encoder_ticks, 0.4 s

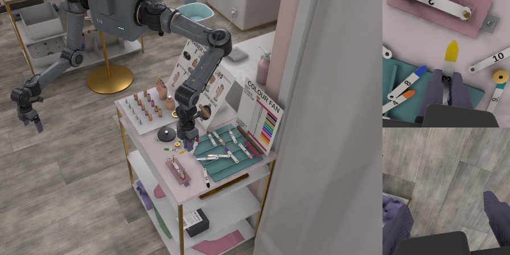R joints 16 1 3 76 -6 -92 3, 526 -261 697, 0 0 -100, 0 -100 0, 94. L joints 85 89 -104 96 -69 -6 75, 355 594 852, 4 7 -100, -35 -93 -8, 13. Torso joints 478. Base. Camera 1297 1164 2097, -60 -36 -71, -51 86 0
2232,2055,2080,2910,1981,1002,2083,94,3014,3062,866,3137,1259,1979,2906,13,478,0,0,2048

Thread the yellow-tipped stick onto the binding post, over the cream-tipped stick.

2232,2055,2080,2906,1981,1006,2083,94,3038,2980,855,3030,1238,2029,3319,0,481,0,0,2048
